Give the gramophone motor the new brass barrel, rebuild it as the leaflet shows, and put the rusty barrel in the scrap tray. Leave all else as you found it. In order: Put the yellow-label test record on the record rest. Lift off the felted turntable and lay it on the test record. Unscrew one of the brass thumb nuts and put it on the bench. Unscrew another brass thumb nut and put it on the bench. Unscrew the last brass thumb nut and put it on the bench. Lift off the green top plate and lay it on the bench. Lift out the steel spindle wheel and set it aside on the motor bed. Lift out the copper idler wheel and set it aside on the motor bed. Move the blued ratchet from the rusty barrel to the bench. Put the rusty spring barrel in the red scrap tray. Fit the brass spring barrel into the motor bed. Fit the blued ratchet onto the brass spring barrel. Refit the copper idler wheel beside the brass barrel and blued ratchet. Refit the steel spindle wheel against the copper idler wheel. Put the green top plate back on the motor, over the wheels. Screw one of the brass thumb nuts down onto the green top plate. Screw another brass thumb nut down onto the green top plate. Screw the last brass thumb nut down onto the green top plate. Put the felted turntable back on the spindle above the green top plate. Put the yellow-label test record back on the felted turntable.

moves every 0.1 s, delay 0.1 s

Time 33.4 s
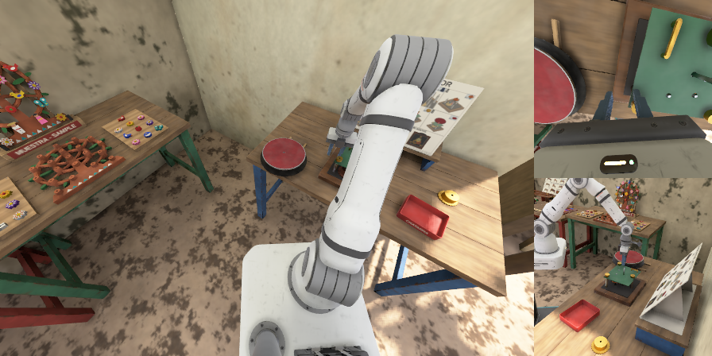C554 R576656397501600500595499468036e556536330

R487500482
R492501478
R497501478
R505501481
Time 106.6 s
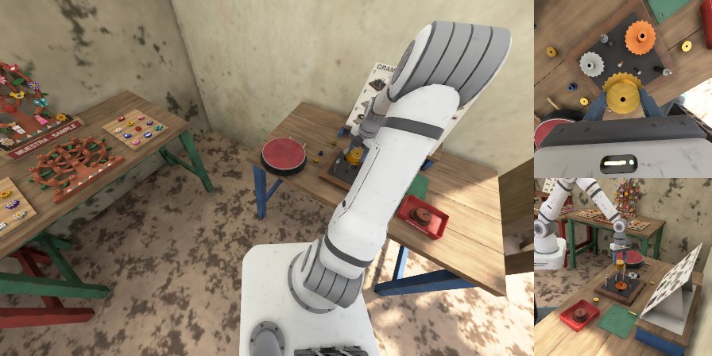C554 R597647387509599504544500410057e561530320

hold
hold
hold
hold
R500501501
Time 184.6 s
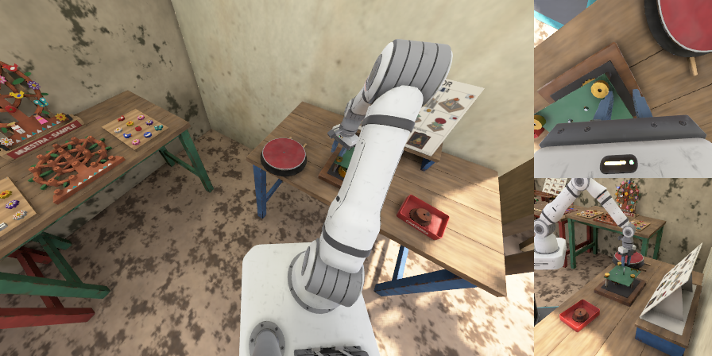C554 R582657399500600501446499584035e559537331

R495500479
R485500482
R480500488
R480500492
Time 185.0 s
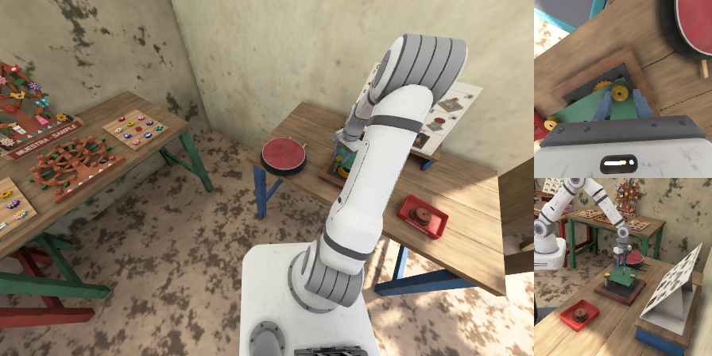C554 R582657392500600500445500584036e558534329

R481500500
R482500509
R487499518
R495499521
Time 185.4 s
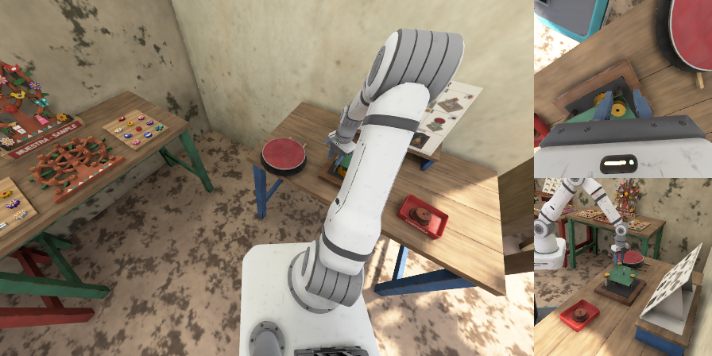C554 R575657391500600499446501584036e555533328

R505499519
R514499516
R520499512
R521499507
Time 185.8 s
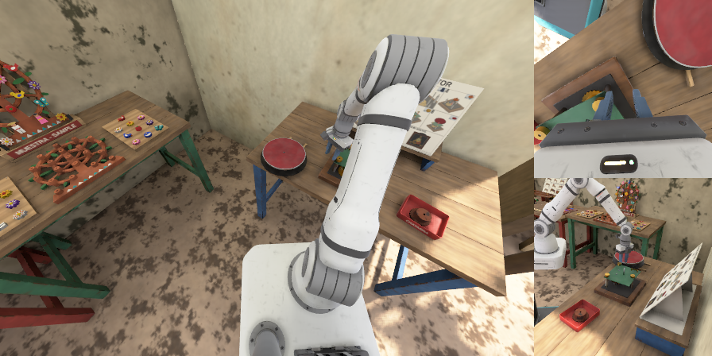C554 R575657398500600500446500584035e556536331

R519499499
R519499491
R514499482
R506499478
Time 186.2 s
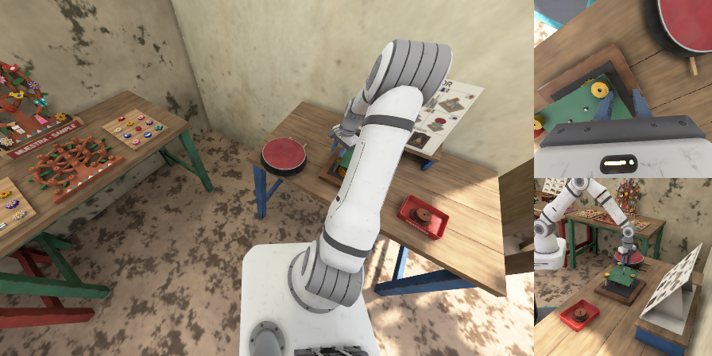C554 R582657399500600501446499584035e559538331

R495500479
R485500481
R479500487
R480500493
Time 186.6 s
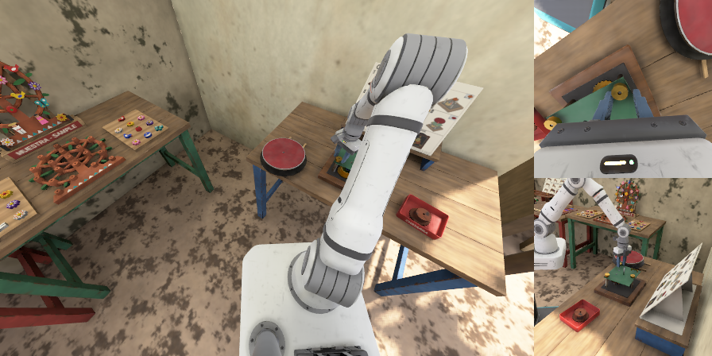C554 R582657392500600500445500584036e558534329

R482500501
R482499510
R486499518
R493499522
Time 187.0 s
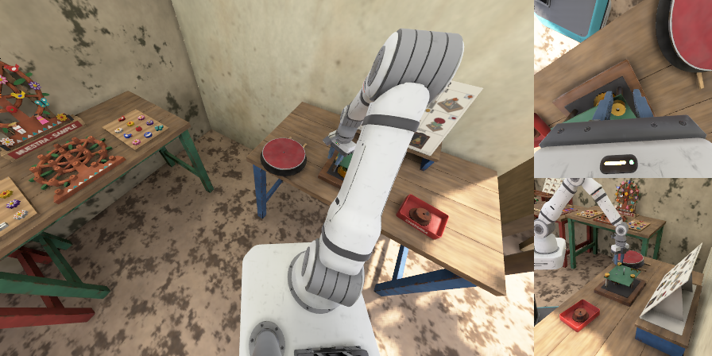C554 R575657391500600499446501584036e555533328

R503500520
R512500520
R519500516
R522500510
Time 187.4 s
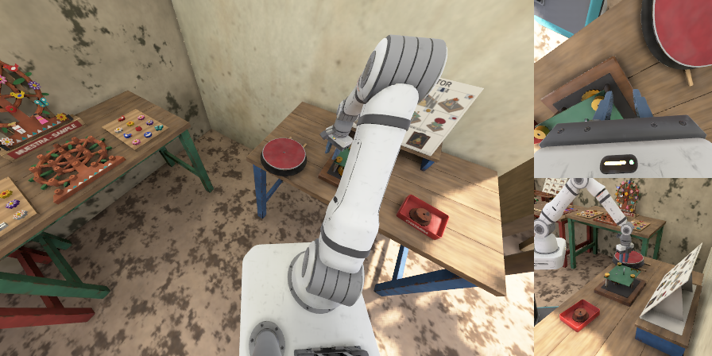C554 R575657399500600500446500584035e555536332

R522499499
R520500489
R514500481
R507500478
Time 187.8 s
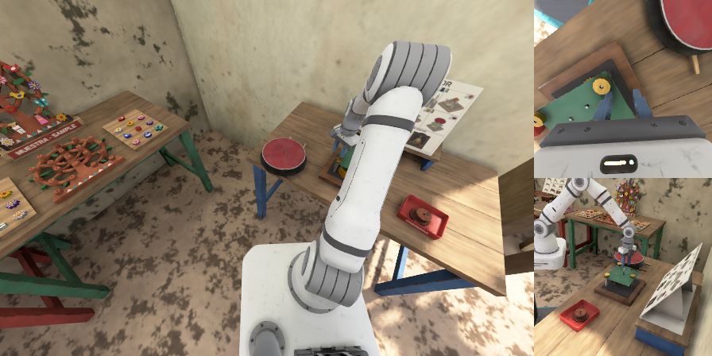C554 R583657399500600500446500584035e559538332

R496499479
R488499483
R489499490
R495500496
